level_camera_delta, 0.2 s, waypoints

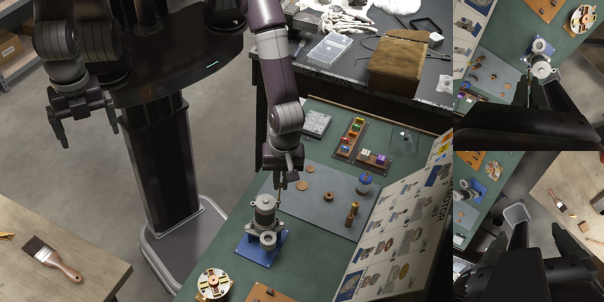R -308 645 666, 0 100 0, -93 0 -37, 94. L 103 874 707, 0 100 1, -100 -1 5, 10. Base. Camera 1119, -3 73 68, 100 4 0

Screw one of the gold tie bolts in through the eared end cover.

R500500500 L500529500500500500496 B500500500
